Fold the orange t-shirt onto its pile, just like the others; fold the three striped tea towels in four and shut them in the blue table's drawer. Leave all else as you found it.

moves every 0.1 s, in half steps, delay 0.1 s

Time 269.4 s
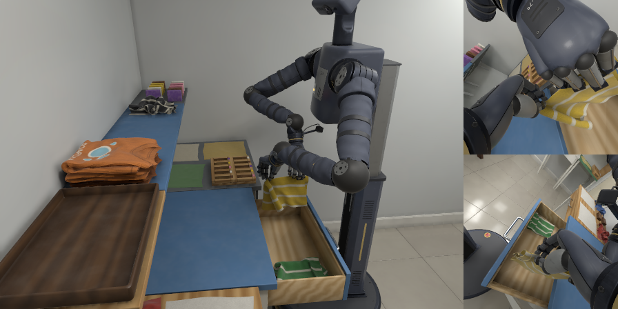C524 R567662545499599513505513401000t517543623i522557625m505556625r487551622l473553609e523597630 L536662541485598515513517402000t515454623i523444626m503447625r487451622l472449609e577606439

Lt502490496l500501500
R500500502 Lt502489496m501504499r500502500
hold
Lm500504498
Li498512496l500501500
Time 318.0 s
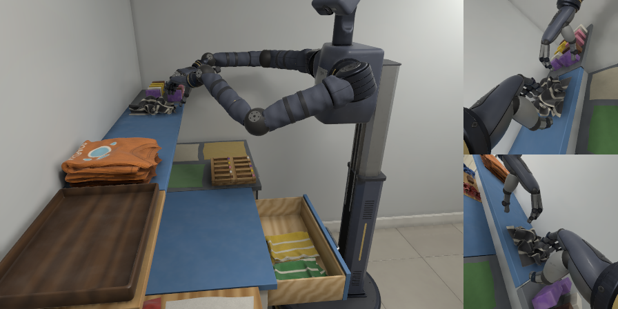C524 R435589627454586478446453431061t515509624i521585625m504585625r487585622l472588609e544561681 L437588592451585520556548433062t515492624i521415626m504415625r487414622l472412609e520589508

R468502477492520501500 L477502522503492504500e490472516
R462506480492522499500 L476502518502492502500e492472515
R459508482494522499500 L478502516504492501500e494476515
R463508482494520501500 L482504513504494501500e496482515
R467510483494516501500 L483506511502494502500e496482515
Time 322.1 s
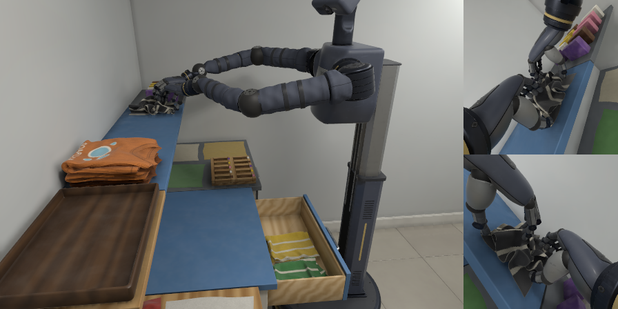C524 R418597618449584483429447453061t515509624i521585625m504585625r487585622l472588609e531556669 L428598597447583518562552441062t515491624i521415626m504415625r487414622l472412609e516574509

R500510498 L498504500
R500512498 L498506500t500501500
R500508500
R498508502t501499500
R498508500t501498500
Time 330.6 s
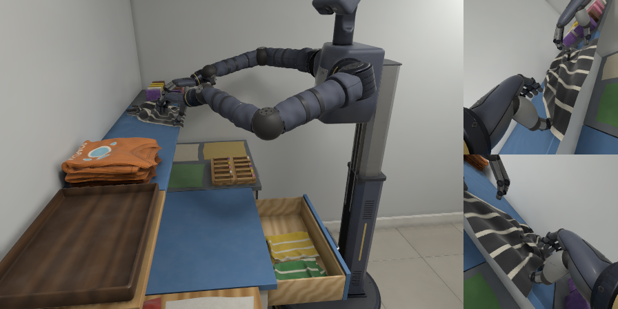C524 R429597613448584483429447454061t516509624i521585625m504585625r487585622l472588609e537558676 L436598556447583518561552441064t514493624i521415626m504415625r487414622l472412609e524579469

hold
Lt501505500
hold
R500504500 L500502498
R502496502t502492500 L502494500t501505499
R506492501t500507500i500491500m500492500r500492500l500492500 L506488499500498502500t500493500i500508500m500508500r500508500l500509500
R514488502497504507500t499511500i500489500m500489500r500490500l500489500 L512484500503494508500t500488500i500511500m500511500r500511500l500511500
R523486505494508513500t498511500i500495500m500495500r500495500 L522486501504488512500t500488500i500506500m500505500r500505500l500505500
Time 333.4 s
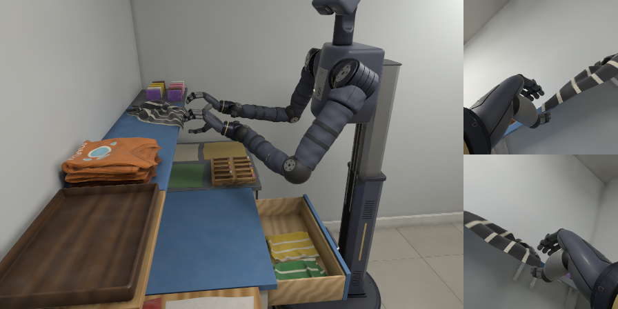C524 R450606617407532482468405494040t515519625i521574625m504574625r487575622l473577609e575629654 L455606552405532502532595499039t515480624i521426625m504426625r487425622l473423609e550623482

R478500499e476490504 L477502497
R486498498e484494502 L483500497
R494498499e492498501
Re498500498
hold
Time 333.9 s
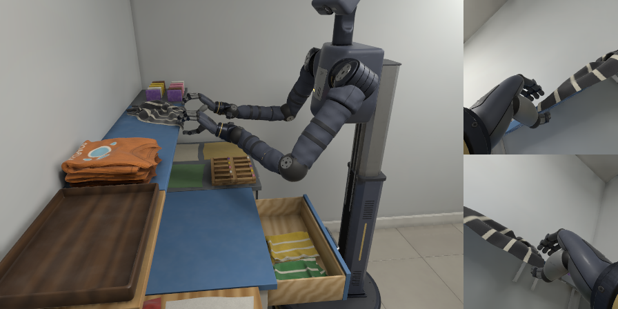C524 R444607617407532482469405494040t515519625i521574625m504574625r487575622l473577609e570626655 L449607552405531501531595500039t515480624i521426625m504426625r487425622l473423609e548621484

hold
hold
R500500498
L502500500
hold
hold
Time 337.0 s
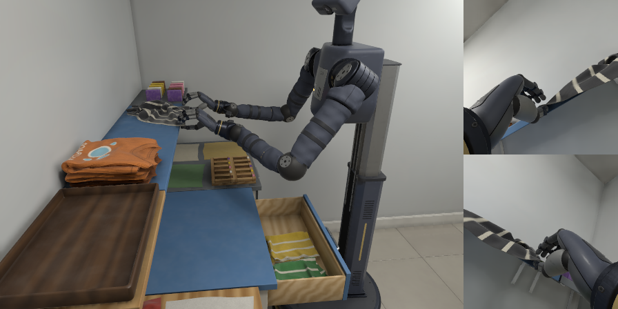C524 R443605617407531483470405494011t515535624i521560625m504562625r488559622l472561609e569627653 L449605552405531502531595499011t515465623i521440625m504438625r487440622l472438609e546620483

Rt501515495i500493498m500496499r500498500l500498500 Lt501485495i500508497m500505498r500503500l500503500
Rt500501500i500501500m500499500r500498500l500498500 Lt500497500i500502500m500501500r500503500l500503500
Rt501507498i500496499m500497499r500498500 Lt501492498i500504500m500503500r500502500l500502500
R502500500t502512495i500493498m500496499l500499500 Lt502486494i499508497m500504499
R502502502t503523489i499487495m500493497l500499500 L500502500t503476488i499514494m500508497r500502500l500502500
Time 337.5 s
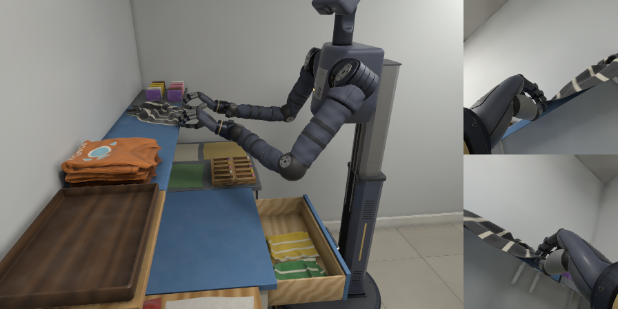C524 R443605617407531483470405494000t516543622i521557624m504558624r488556622l473558609e569627653 L449605552405531502531595499000t516458622i521444625m504442624r487444622l472442609e546620483

R502502502t503521490i499487495m500494498r500499500l500498500 L502504500t503477488r500502500l500502500
R502502500t503520490r500498500 Li499515494
Ri499485494m501495498l500498500 Lt503477488i499516494m501503499r500502500l500502500
Rt503521489m501494498r500498500l500498500 Lm501504499
Lt504477488
Ri500484494 Lt504476488i500517493r500501500l500501500
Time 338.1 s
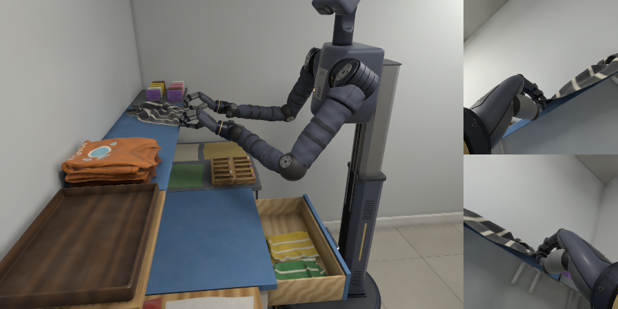C524 R444605617407531483470405494000t515547621i520557624m504555624r488553622l473555609e570627654 L449605552405531502531595499000t515456622i520443625m505447623r487448622l472445609e547620483

Rr500499500 Lm500504498
R500498500l500499500 L502498498l500501500
R506484499m500494497r500499500e507512483 L508486499i497518493r500501500
R516466496i498484493e508508489 L516472498t503477488i497518493m500505498
R521454489500498498500e490458564 L519464493499500494500l500501500
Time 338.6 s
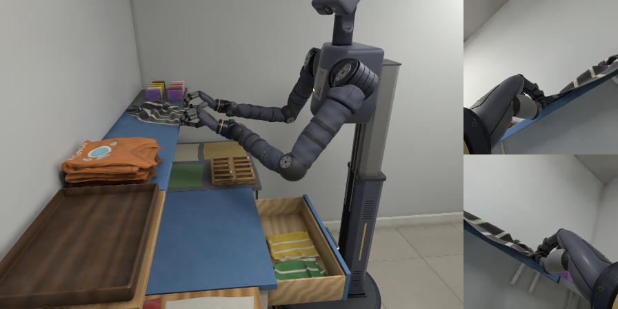C524 R445603617407531483470405494000t516546621i521556625m504555624r488552622l473554609e570628652 L450603552405531502531595499000t515455622i520443625m504448623r487449622l472447609e547621483

R521464491503500491500e475416615 L521466491498500488500t504476488r500501500
R519480493505500483500t504522489e475412599 L521468489498500486500i499518492
R521476477507500477500e465412574 L521468477497500480500m500505498
R523470456508500472500 L522468458498500472500i498519492l501501500
R526474443511498468500m500493497 L526470447497500468500
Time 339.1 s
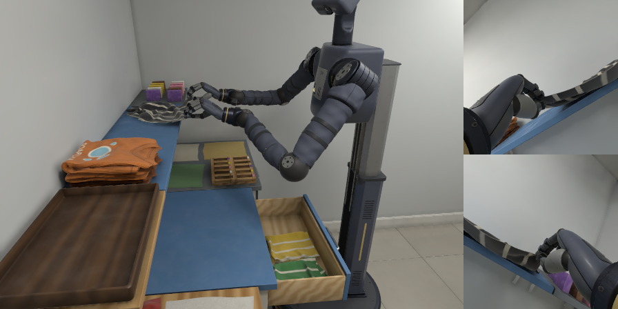C524 R450595613410541483460409491000t515547621i519557625m504555624r488552622l473554609e565610673 L456595549409542501542591497000t515454622i522444625m504448624r487450622l472448609e547618477

R527476439511498468500r500499500l500499500 L528474445495502468500r500501500
R528482443510498470500i501483493 L526480447495502470500t506476487e496462448
R528486443508496474500m501493497 L527484449496504474500e502462445
R527486441509494478500 L526488445496504476500e509464442
R527488439509494478500t502522488i497483493 L525488439497504478500e513462441
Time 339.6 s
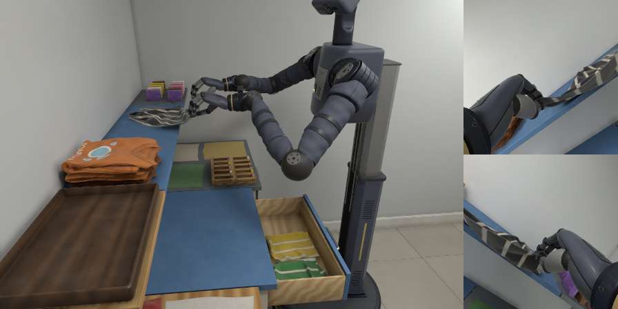C524 R458590596427567487435426482000t517547621i523556625m504554624r488551622l473553609e551595675 L464590533426567501567574492000t512454622i516443626m503448624r487451622l473448609e546610464

R525488437507494479500 L525488437497504478500e517458441
R527490437507496479500m501494497 L527492437497504478500
R528492443509496478500 L528494443497504478500
R530494449509494478500 L531494451496506476500
R537496454507494477500 L535496454496508474500
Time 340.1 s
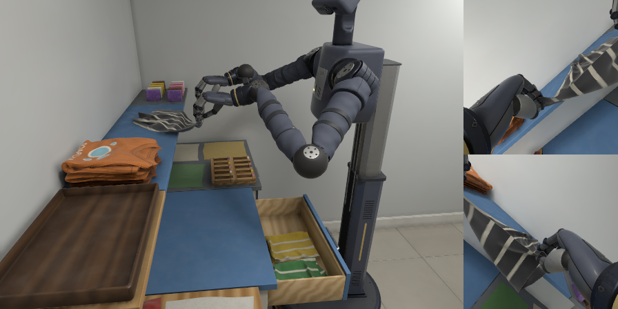C524 R466588581441580490424441474000t516547621i522556625m504554624r488551622l473553609e537592665 L471588517440580501579560487000t513454622i517443626m503448624r487451622l473448609e552599448

R542496457506492475500e462474465 L542498455498508472500
R548496458508492472500 L548498458500508472500
R552498459508492472500 L553498461498508472500
R555500463506492473500 L555500465497508470500
R556502471506492473500 L556500471497508470500m501506497
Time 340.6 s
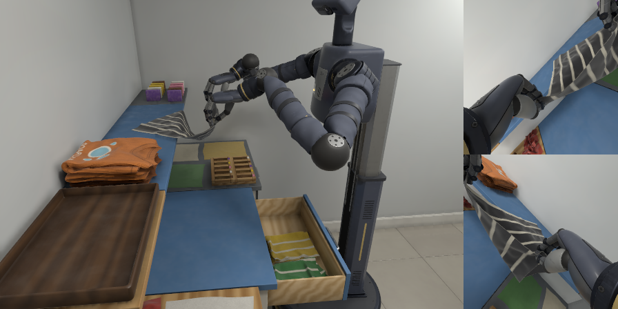C524 R478588568463593492414463465000t516548621i522556625m504554624r488551622l473553609e527586654 L484588505462592502590538480000t513454622i517443626m503448624r487451622l473448609e560587435

R555502479508490472500 L555502479498508472500
R555502487508490470500 L555504487500508472500
R553506492506490471500m500493497r500499500 L556508493501510469500
R554512494505490469500i498482493 L554512496501512467500
R554518498505490469500l500499500e497496494 L554516498499510468500
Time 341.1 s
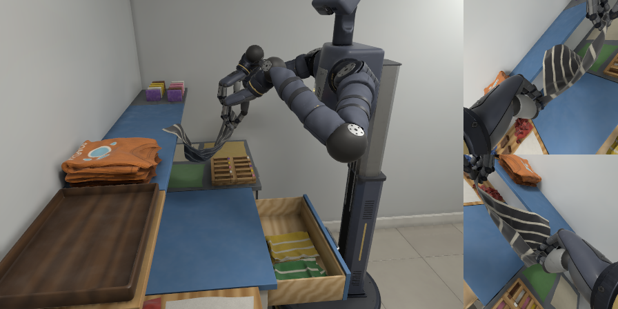C524 R495589563489599496411489456000t516548621i522556625m504554624r488551622l473553609e522584647 L501589499489599503595511471000t513453621i517443626m503447624r487451622l473448609e568579429

R554522498505490469500t503522488e495476509 L555520500499510470500
R551522500506490473500e496472515 L551522502502510471500
R547520503504492475500e500482510 L547522501502508473500
R537518502503494479500e501494508 L539520502501506478500
R527514502502496486500m501492496 L529516502500506484500i503521492
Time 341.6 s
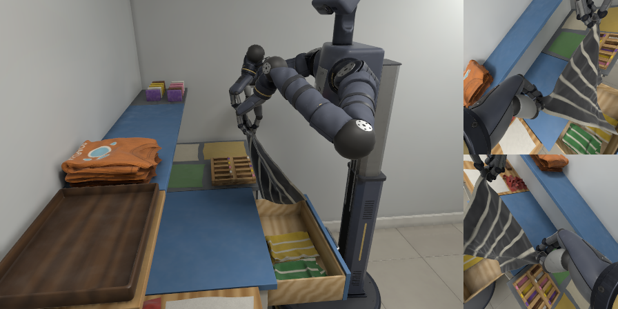C524 R512596563519598501417517447000t516548621i525555626m504554625r488550622l473552609e521580648 L517595499519598503591484462000t513453621i517442626m503447624r487451622l473448609e571576427

R514508500501498492500 L514508502t506477488
hold
Lt504477488l500501500
Lr500501500
hold
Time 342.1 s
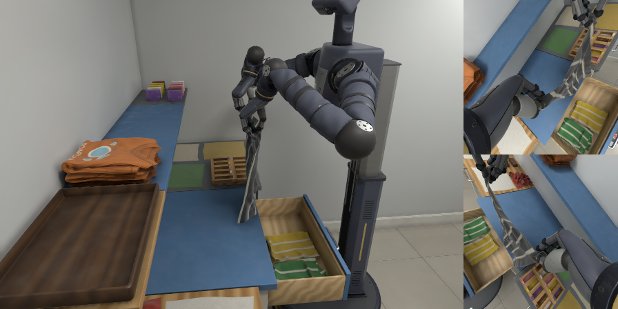C524 R515597563524597502418521446000t516548621i525555626m504554625r488550622l473552609e522580648 L520597499524597502589479460000t515452621i523444626m504447625r487451622l473449609e572576427

hold
hold
hold
hold
hold
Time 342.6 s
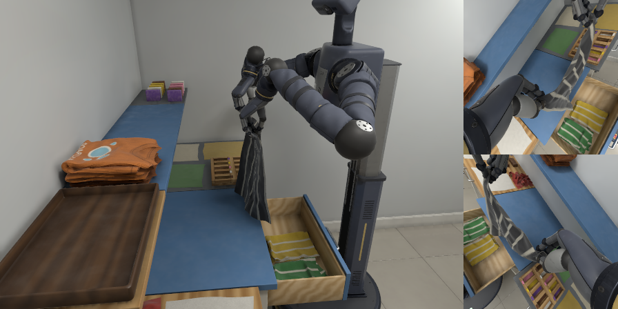C524 R514597563524597502418521446000t516548621i525555626m504554625r488550622l473552609e522580648 L520597499524597502589479460000t515452621i523444626m504447625r487452622l473449609e572576427

hold
hold
hold
hold
hold
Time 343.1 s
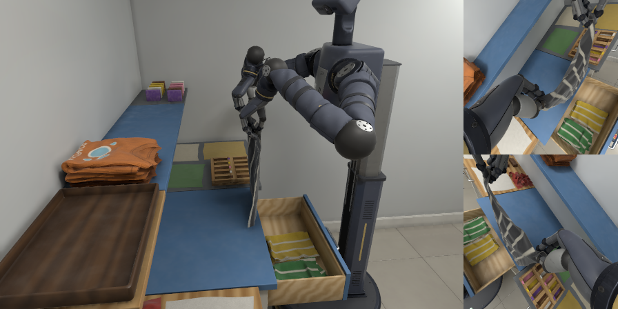C524 R514597563524597502418521446000t516548621i525555626m504554625r488550622l473552609e522580648 L520597499524597502589479460000t515452621i523444626m504447625r487452622l473449609e572576427

hold
hold
hold
hold
hold
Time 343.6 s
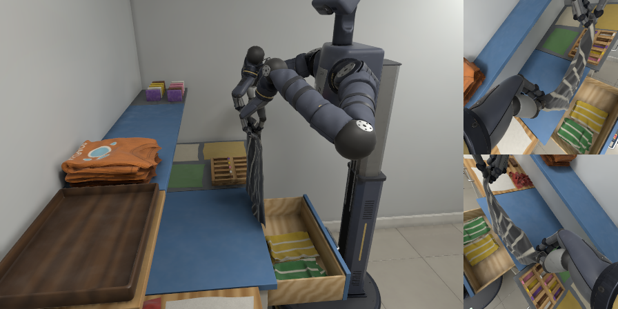C524 R514597563524597502418521446000t516548621i525555626m504554625r488550622l473552609e522580648 L520597499524597502589479460000t515452621i523444626m504447625r487452622l473449609e572576427

hold
hold
hold
hold
hold
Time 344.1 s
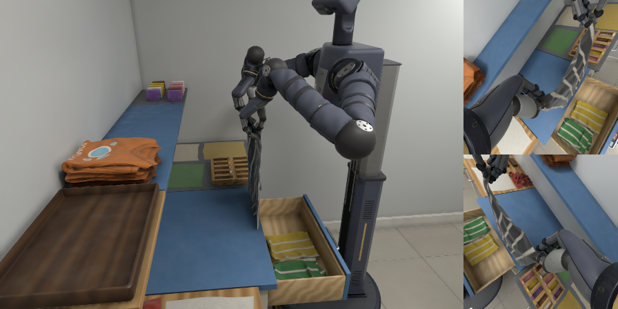C524 R514597563524597502418521446000t516548621i525555626m504554625r488550622l473552609e522580648 L520597499524597502589479460000t515452621i523444626m504447625r487452622l473449609e572576427

hold
hold
hold
hold
hold
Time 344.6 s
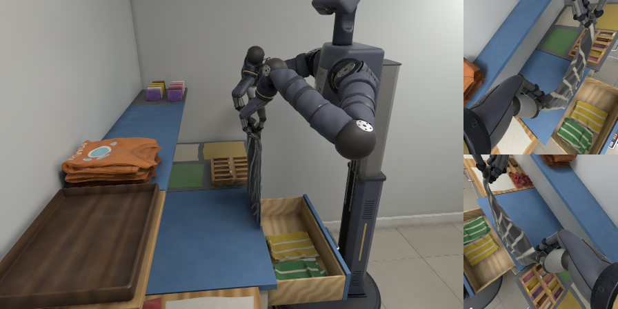C524 R514597563524597502418521446000t516548621i525555626m504554625r488550622l473552609e522580648 L520597499524597502589479460000t515452621i523444626m504447625r487452622l473449609e572576427

hold
hold
hold
hold
hold
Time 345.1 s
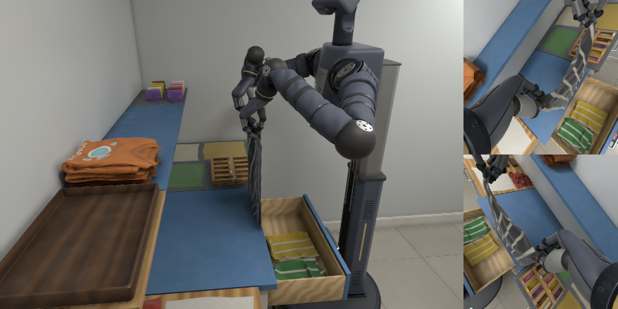C524 R514597563524597502418521446000t516548621i525555626m504554625r488550622l473552609e522580648 L520597499524597502589479460000t515452621i523444626m504447625r487452622l473449609e572576427

hold
hold
hold
hold
hold
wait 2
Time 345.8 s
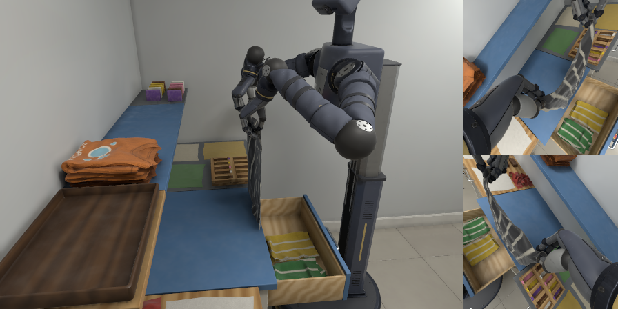C524 R514597563524597502418521446000t516548621i525555626m504554625r488550622l473552609e522580648 L520597499524597502589479460000t515452621i523445626m504447625r487452622l473449609e572576427

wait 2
R492486501500498500500 L490488498
R480478499500498502500 L477478495500500502500
R463494498500502502500 L461494496498498502500
R453518495 L453518495
R457536497500502502500 L457536497500496502500
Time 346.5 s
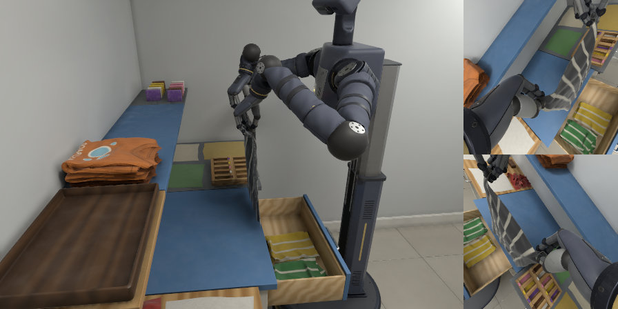C524 R509595562523597502418520447000t516548621i525555626m504554625r488550622l473552609e521579647 L514595498523597502590480461000t515452621i523445626m504447625r487452622l473449609e568577428

R469548499500502502500 L469548497
R482556499500504502500 L479554497498498502500
R484558499501504504500 L484558499499498504500
R480558499501502504500 L480558499499498504500
R475556498499502504500 L475556498499498504500
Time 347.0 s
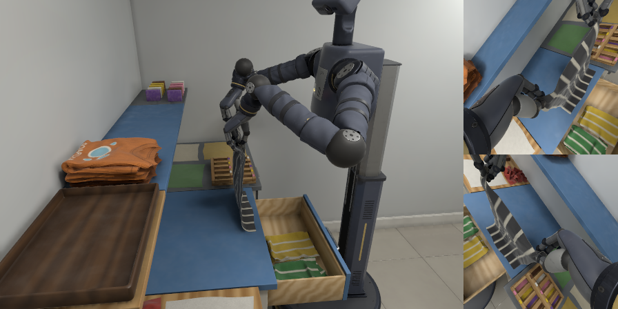C524 R501610562521598502416519449000t516548621i525555626m504554625r488550622l473552609e523585648 L506610498521598502591481463000t515452621i523445626m504447624r487452622l473449609e568583430

R471554496499502504500 L471554498499498506500
R471552496499502506500 L471554496499496506500
R471552496499502506500 L469550497
R469552497501502506500 L469550497499498504500
R467550497501502506500 L467550497499498506500
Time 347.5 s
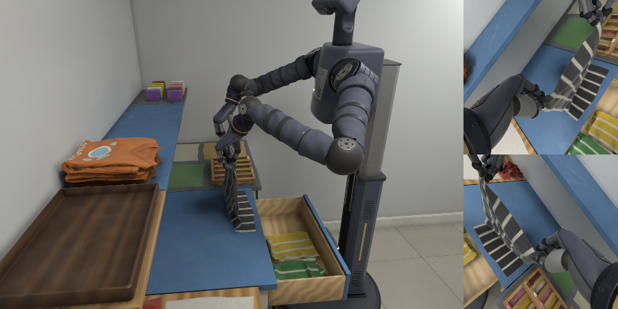C524 R493625561517599501415516450000t517548621i525555626m504554625r488550622l473552609e527592648 L498625497517598501592484465000t515452621i523445626m504447624r487452622l473449609e568589432

R465548497499504506500 L465548497499496506500
R465548497499504504500e503512493 L463548498499496506500e492518511
R463546498499504506500 L463546496499496506500
R461544496499504508500 L463544496499496506500
R463546496499504506500 L461546496499496506500
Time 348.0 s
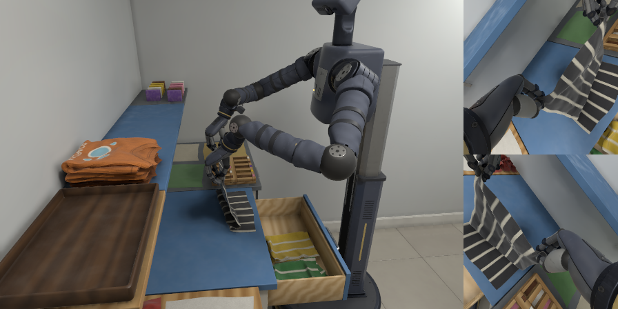C524 R482638560512599501413511453000t517548621i525555626m504554624r488550622l473552609e528596646 L487638496512599501594489469000t515452621i523445626m504447624r487452622l473449609e566595436

R461544496499504506500 L459544496499496508500
R457542497499504506500 L459542496499496508500
R457542495499504506500 L457542497499496506500
R457542495499504508500 L457540497499496506500
R455540497501504508500 L455538497499496506500
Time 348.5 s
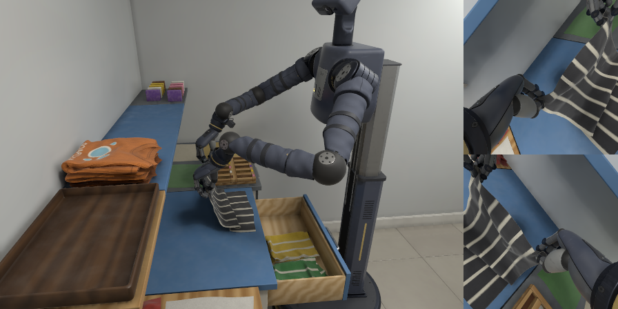C524 R472649559508600500411507456000t517548621i525555626m504554624r488550622l473552609e528601641 L477649495507600501596493472000t515452621i523445626m504447624r487452622l473449609e562601442

R455538497501504506500 L455538497499496508500
R455536495499504508500 L455536495500496510500
R455536495498504510500 L455536495499496508500
R453536495498504510500e495502470 L453536495499496508500
R453534495499504508500 L451534496498496510500
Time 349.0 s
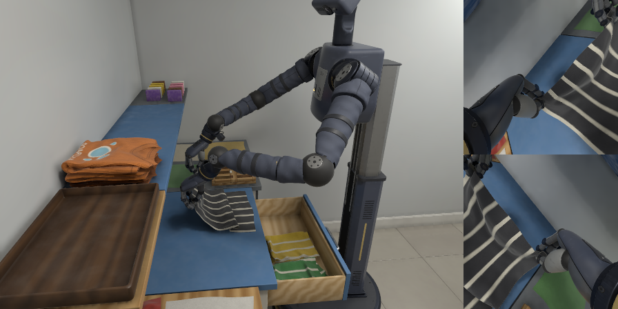C524 R457661558500600500409500459000t517548621i525555626m504554624r488550622l473552609e528604633 L462661494500600500597500476000t515452621i523445626m504447624r487452622l473449609e557607450

R451530496500504510500 L449532496498496510500
R449530496500504510500 L449530496500496510500
R449528496498504510500 L449526496500496510500
R448522494498504512500 L449524496500496510500
R450518494498504512500 L451518496500496512500
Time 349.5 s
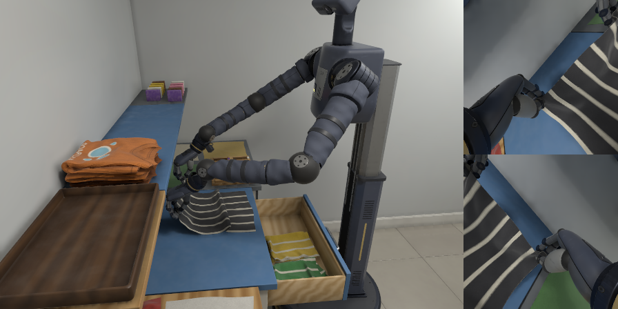C524 R443670556491600499408492462000t517548621i525555626m504553624r488550622l473552609e526604621 L447670493491600499597508479000t515452621i523445626m504447624r487452622l473449609e550610459

R453514495498504510500m500493497 L457514495498496512500
R463510496499504508500 L465510495498496510500
R473506496499504508500 L473508498499496506500
R486502498 L486504500501498504500
hold
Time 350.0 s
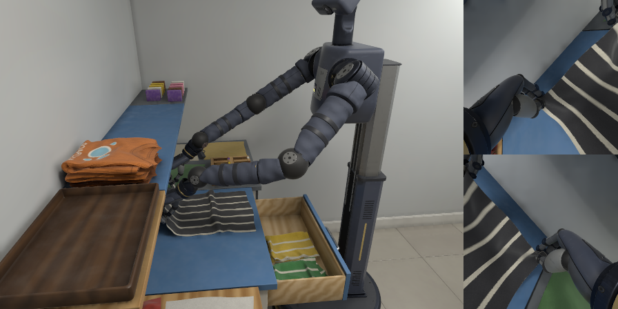C524 R432674555483599499407484466000t517548621i525555626m504553624r488550622l473552609e525602607 L437673492483599498597516482000t515452621i523445626m504447624r487452622l473449609e544610468

hold
R500500502
hold
hold
hold
hold
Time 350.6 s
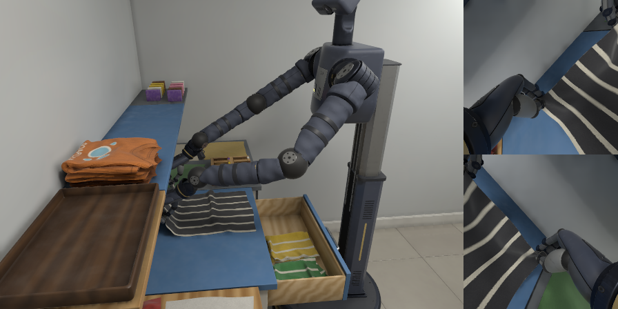C524 R432673555483599499408484466000t517548621i525555626m504553624r488550622l473552609e525601606 L437673492483598499597517482000t515452621i523445626m504447624r487452622l473449609e543610468

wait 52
Le497492494
Le492486489
Le492484487
R500494500e495494509 L500494498
R500478502501502504500 L500478500501500504500
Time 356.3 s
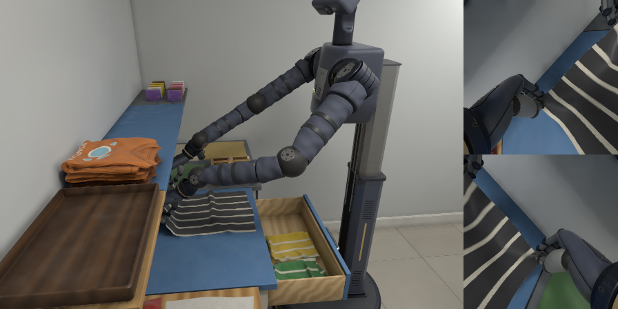C524 R432673555483599498408484466000t517548621i525555626m504553624r488550622l473552609e525601606 L437673492483598498597517482000t515452621i523445626m504447624r487452622l473449609e542608466

R502460502499502506500 L504464501499498506500
R507450503497502509500 L508452501499498508500
R509448505497502509500 L510448502500498510500
R517456503499504508500 L521456503499498508500
R529464504499504506500 L531466503501496506500
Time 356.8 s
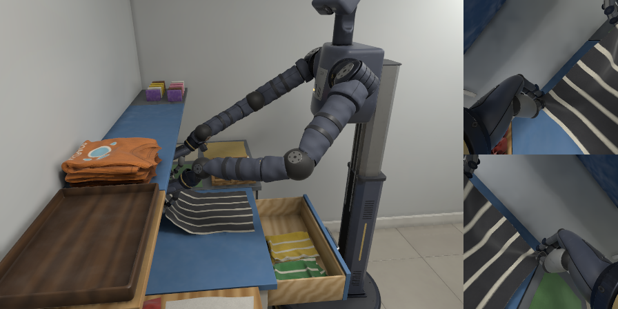C524 R433662556476597498408477468000t517548621i525555626m504553624r488550622l473552609e524601617 L438662492476597498596524483000t515452621i523445626m504447624r487452622l473449609e546608461

R548472507499504504500 L547472505501496506500
R562478509499504504500e521518557 L562476507501496506500
R566484508499502506500e524520551 L566482508501496506500
R566492508499502506500e527524542 L564492508501496506500
R562500507497504507500e530526536 L562502507501496506500
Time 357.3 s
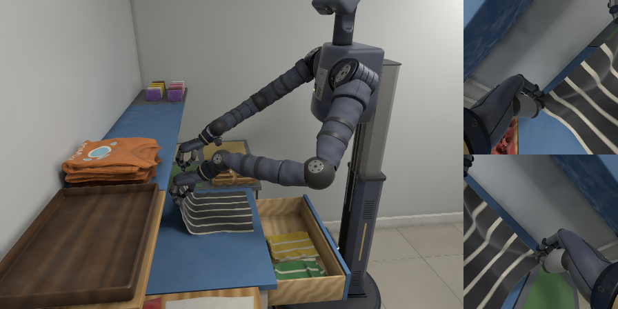C524 R448655558470595498409471471000t517548621i525555626m504553624r488550622l473552609e529606631 L453655494470595497595530487000t515452621i523445626m504447624r487452622l473449609e559611452

R560506507497506509500e533528529 L560506507501496508500
R560510507497506509500 L560508507502496510500
R560510507497504509500 L562508507502496510500
R560510507497504509500 L562508509501496508500
R558512507497504509500 L560512509501494508500
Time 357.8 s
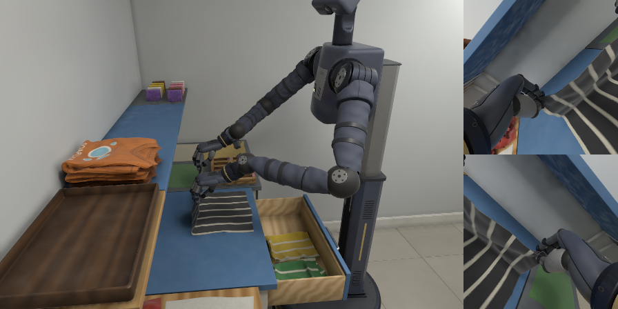C524 R464657560462593497410463476000t517548621i525555626m504553624r488550622l473552609e539614640 L470656495462592497592538492000t515452621i523445626m504448624r487452622l473449609e575616449

R556516506498504510500e535524515 L558516507500494510500
R556520506498506510500e534522513 L556518506500496512500
R556524508498504510500 L556522506502496512500
R554526506498504510500 L556528508502496510500e568516518
R554530506498504510500 L556532508500496510500e568518524
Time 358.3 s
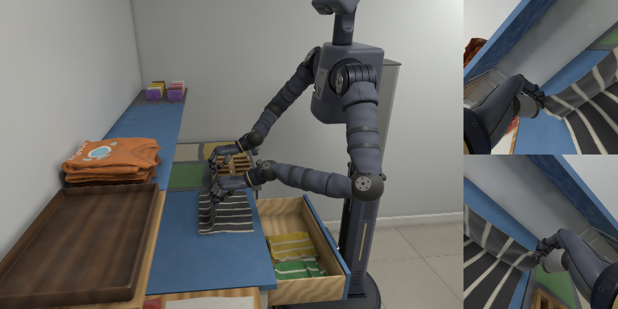C524 R480662561453588496414453481000t517548621i525555626m504553624r488550622l473552609e550621644 L486661497453588496588547496000t515452621i523445626m504448624r487452622l473449609e594621451

R552534506498504510500 L554534506500496512500
R550536506496504511500t502523488 L552536506502496512500
R550536506496504511500 L550536506502496512500
R548538507498504510500 L547536505500496512500
R543540505498502512500e530514497 L545540505500498512500e569514568
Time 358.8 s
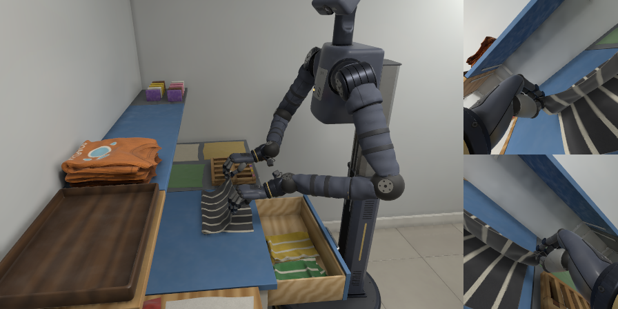C524 R493671563444583495418444486000t517548622i525555626m504553624r488550622l473552609e562628645 L500670498444583496583556500000t515452621i523445626m504448624r487452622l473449609e614626461

R541542504498502512500r500499500l500499500e525512494 L543542505500498512500e556508562
R539544504498502510500 L541546504500498510500e542504548
R535542505497502509500 L537544502500498510500e524500523
R531538503497502509500 L531538503502498510500
R522532501499502506500 L523530505501498508500
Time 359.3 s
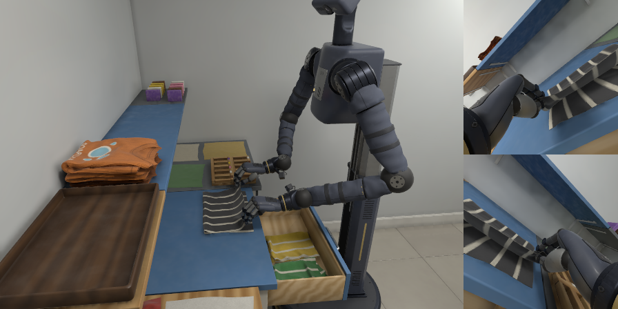C524 R503681564436577495424436489000t517548622i525555626m504553624r488549622l473551609e570632644 L510681499437577494577564502000t515452621i523445626m504448624r487452622l473449609e628628475

R514522502499502504500 L514520502
R506512501 L506510501500500502500
hold
hold
R500498500
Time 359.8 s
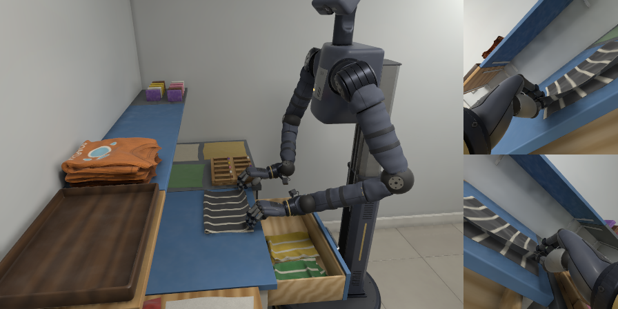C524 R507686564433574494426433491000t517548622i525555626m504553624r488549622l473551609e573633641 L514686500433574494574567503000t515452621i523445626m504448624r487452622l473449609e627628472

hold
hold
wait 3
R504506499501500504500 L502508502499500504500
R508512499501500508500 L505514503499500508500
R508514499499500506500 L507512503
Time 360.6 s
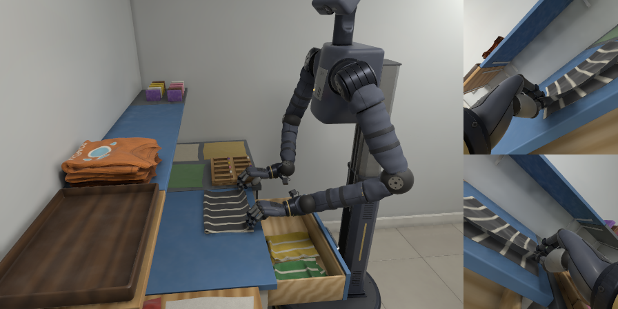C524 R507686564433574495427433490000t517548622i525555626m504553624r488549622l473551609e573633641 L514686500433574494574568502000t515452621i523445626m504448624r487452622l473449609e626628472

R506512501 L506510501
R502504502t501515492i495487494m500496498r500503500l499502500 L500504500t503485493i497513494m501504498r500497500l499498500
R498496500t499500500i496495498m500501500r500507500l500505500 L496498501t501500500i498504498m501498500r500493500l500495500
R494494501t499485503i497506500m500509501r500512501l500511500 L494494501t500515503i499494500m500491501r500484501l499487501
R494494499t500487503i499503500m501506501r500507500l500505500 L494494501t501514503i500497499m500494501r500492500l500494500
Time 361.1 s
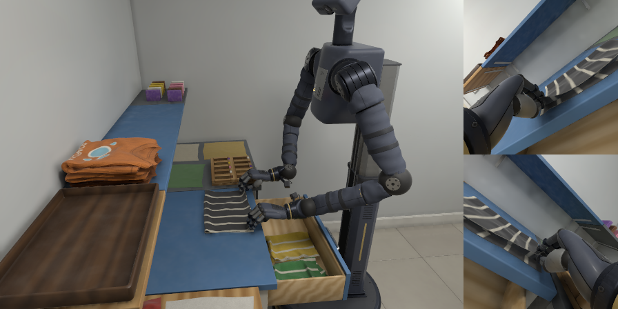C524 R508688564431572494429430491000t515547622i522556626m504553624r488552622l472553609e573634640 L514688500431572494572569502000t514452621i521444626m504447624r487449622l472447609e625628471

Rt501483502i499508500m501508501r500508500l500506500 L498494500t501519502i500493499m500490500r500492499l500494500
R504498501t500492500i500505500m500504500l500506500 L504496499t500509501i500495500m500495500r500497499l501494499
R512498502t500496500i500503500 L512500500t500503500m500497500l500494500
R519500503 L518500501
R523500503t500501500 L523500503
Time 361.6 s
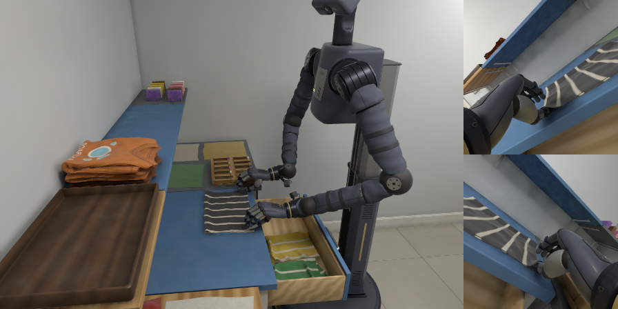C524 R508687564431572494429431491019t515530624i521564626m504563625r488564622l473565609e574634640 L515687500431572494572569502019t515471624i521437625m504436625r487436621l473435609e626628471

R527498502 L527498504
R527496502 L527498504
R525496502 L525496502
R516498501 L514496502
hold
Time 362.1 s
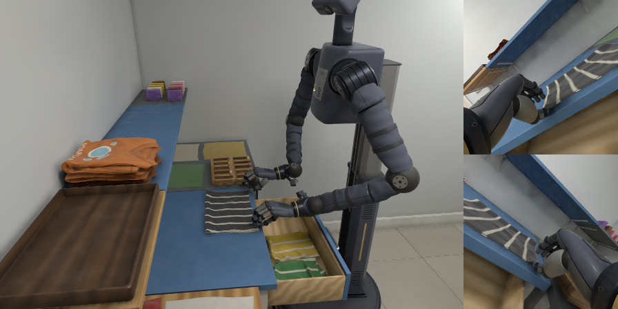C524 R515687565431572494429431491018t515531624i521563626m504563625r488564622l473566609e577634642 L522687501431572494572569503018t515470624i521436625m504436625r487436621l472434609e630625469

hold
L500502500
R502500500t500496500i500503500m500503500r500503500l500504500 L504500499t500503500i500497500m500497500r500496500l500497500
R516496501 L516496501e515494506
R529490502502498498500i500503500m500503500 L527488504498500498500e525488502
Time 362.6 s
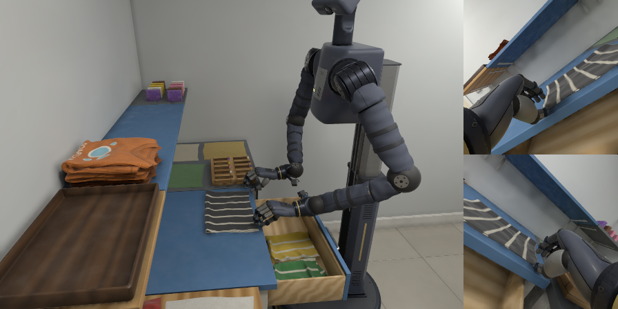C524 R516687565431572494429431491019t515530624i521564626m504564625r488565622l473566609e578634642 L522687501431572494572569502020t515470624i521436625m504436625r487435621l472433609e630625469

R520476501511490490500e494488527 L519474505495508491500e528482496
R505464495518482483500t500497500i500504500m500504500r500504500l500503500e478480538 L503464506489514483500t500504500i500496500m500496500r500497500l500496500e532480499
R496464490519478481500t500495500i500506500m500506500r500506500l500506500 L493462507487518480500t500506500i500494500m500494500r500495500l500494500e533486515
R496468488517476481500t500495500 L491464509487520480500e530492526
R498474486516474483500 L487468510487522484500e500492486
